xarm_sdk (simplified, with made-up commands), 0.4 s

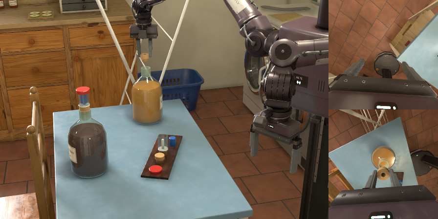R 181 -737 303, 0 0 -100, -64 76 0, 34. L 499 113 275, 0 0 -100, 0 -100 0, 110. Base. Camera 1452 694 919, -63 -66 -42, -71 70 -2
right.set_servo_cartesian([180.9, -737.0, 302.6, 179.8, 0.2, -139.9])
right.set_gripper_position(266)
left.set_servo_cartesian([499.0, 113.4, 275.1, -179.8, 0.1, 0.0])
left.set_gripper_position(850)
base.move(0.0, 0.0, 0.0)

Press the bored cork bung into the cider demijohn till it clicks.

right.set_servo_cartesian([179.2, -739.1, 299.5, 180.0, 0.0, -139.9])
right.set_gripper_position(0)
left.set_servo_cartesian([498.8, 114.3, 275.1, -179.9, 0.1, 0.0])
